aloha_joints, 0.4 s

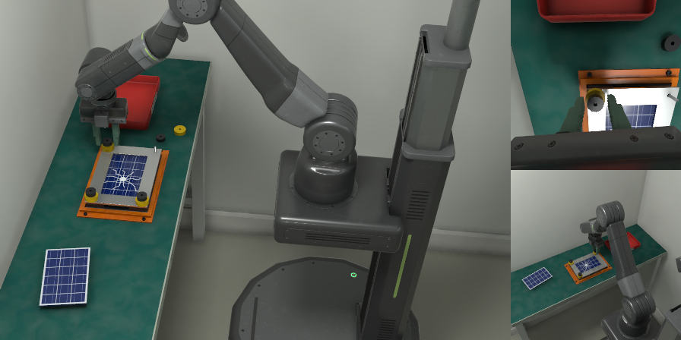R joints 4 51 78 0 51 83, 610 -100 58, 0 0 -100, -100 -7 0, 34. Torso joints 410. Base. Camera 167 1401 1376, 3 -74 -68, -100 -8 4
[0.063, 0.897, 1.353, -0.004, 0.892, 1.442, 0.31, 0.410, 0.000, 0.000, 0.000]

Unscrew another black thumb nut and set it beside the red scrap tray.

[0.062, 0.897, 1.352, -0.003, 0.893, 2.406, 0.31, 0.410, 0.000, 0.000, 0.000]
